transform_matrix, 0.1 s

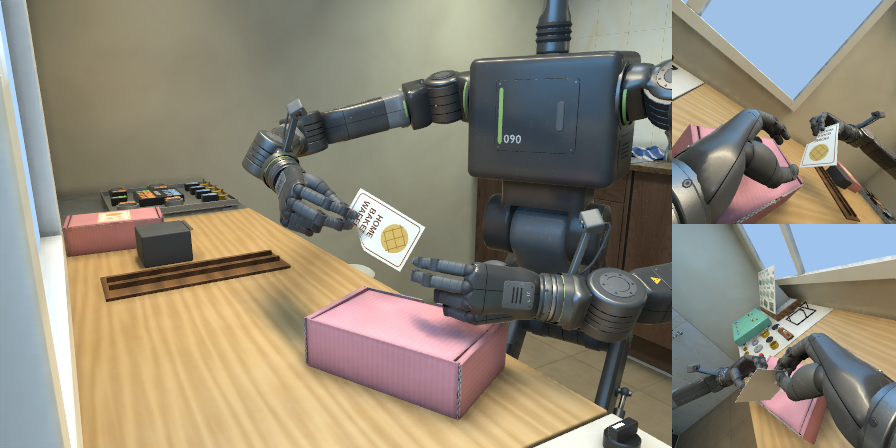R 531 -100 1040, -30 85 -44, 94 33 -1, 0, tips 16 45 121, 24 52 124, 6 54 123, -10 43 56, -22 42 51. L 508 28 980, -13 -99 -5, -97 13 -22, 40, tips 15 -19 124, 24 -74 125, 7 -74 125, -10 -40 66, -21 -40 59. Base. Camera 1127 376 1223, -74 -62 -24, -64 77 -3
right matrix: -0.139 0.943 -0.301 0.531 0.417 0.332 0.846 -0.100 0.898 -0.008 -0.440 1.040; gripper: 0.000; thumb: 0.016 0.045 0.121; index: 0.024 0.052 0.124; middle: 0.006 0.054 0.123; ring: -0.010 0.043 0.056; little: -0.022 0.042 0.051
left matrix: -0.223 -0.967 -0.126 0.508 -0.024 0.134 -0.991 0.028 0.975 -0.218 -0.054 0.980; gripper: 0.040; thumb: 0.015 -0.019 0.124; index: 0.024 -0.074 0.125; middle: 0.007 -0.074 0.125; ring: -0.010 -0.040 0.066; little: -0.021 -0.040 0.059
base: 0.000 0.000 0.000

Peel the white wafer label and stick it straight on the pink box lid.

right matrix: -0.061 0.946 -0.318 0.531 0.365 0.318 0.875 -0.102 0.929 -0.063 -0.364 1.044; thumb: 0.017 0.055 0.116; index: 0.022 0.044 0.121; middle: 0.006 0.050 0.121
left matrix: -0.215 -0.977 -0.004 0.499 -0.025 0.010 -1.000 0.023 0.976 -0.214 -0.026 0.991; gripper: 0.035; thumb: 0.015 -0.022 0.124; index: 0.024 -0.073 0.125; middle: 0.007 -0.073 0.124; little: -0.022 -0.040 0.059
